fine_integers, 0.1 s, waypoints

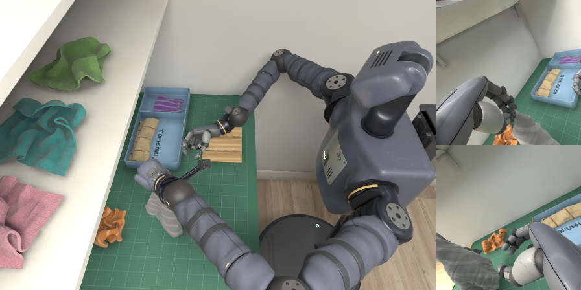R 552 -117 964, 32 89 -34, 94 -34 0, 23, tips 15 28 124, 23 66 125, 6 66 125, -10 40 66, -21 39 60. L 626 61 1087, 16 -35 -92, -72 59 -35, 0, tips 16 -44 122, 24 -55 124, 6 -54 124, -10 -43 56, -22 -42 51. Base. Camera 427 546 1840, 3 -63 -78, -100 -5 0
55176,-11680,96413,-17504,-12309,-12304,2339,1470,2774,12416,2343,6595,12504,631,6631,12524,-965,4040,6626,-2120,3906,5967,62606,6143,108670,-12729,28013,-6146,0,1585,-4431,12187,2375,-5506,12421,581,-5359,12377,-982,-4262,5568,-2209,-4161,5050,0,0,0

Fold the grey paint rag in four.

55166,-11673,96412,-17596,-12364,-12289,2285,1479,2756,12417,2341,6601,12502,629,6638,12521,-973,4023,6530,-2101,3906,5981,62258,6069,109685,-13926,27352,-6069,0,1597,-4919,11979,2250,-5215,12337,627,-5208,12232,-999,-4209,5600,-2161,-4125,5067,-8,0,1
